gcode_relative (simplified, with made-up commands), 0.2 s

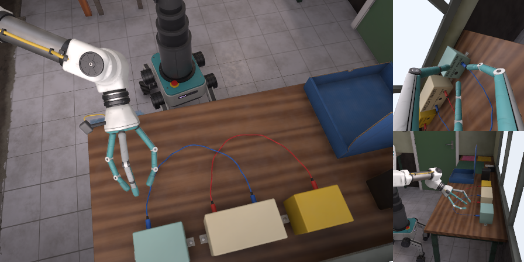R 685 -336 136, 81 -14 -57, -56 10 -82, 49, tips 0 -31 199, 27 16 199, -27 15 199. Base. Camera 887 -261 781, -40 17 -90, 39 92 0

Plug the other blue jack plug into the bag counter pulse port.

M2
